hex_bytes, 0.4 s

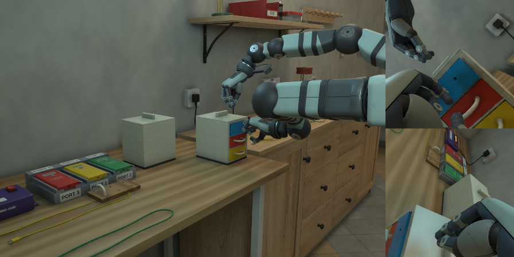R 138 197 1210, 0 100 0, -95 0 -31, 0, tips 11 38 103, 18 41 105, 3 41 105, -10 42 102. L 185 299 1164, -49 73 48, 57 68 -45, 8, tips 15 -24 90, 15 -52 92, 6 -36 58, -8 -35 51. Base. Camera 399, 0 23 97, 100 0 0

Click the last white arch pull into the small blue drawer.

80A8007C5800800800FFF80080080080080080080080080080080080081E63552F800800800EBD7FF7F27FF8008008008007FA81C800807811800800800
